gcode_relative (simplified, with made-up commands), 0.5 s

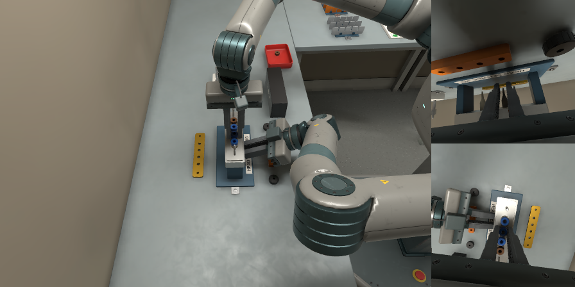R 634 -20 124, 0 0 -100, 100 0 0, 19. L 633 -21 31, 86 -12 -50, 14 99 0, 16. Base. Camera 647 477 729, 5 -61 -79, -100 -1 -5

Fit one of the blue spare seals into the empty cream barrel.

T1 G91 G1 X-0.3 Y-0.2 Z-10.6 A0.0 B0.0 C0.0 S0.0
T2 G91 G1 X0.7 Y0.4 Z0.4
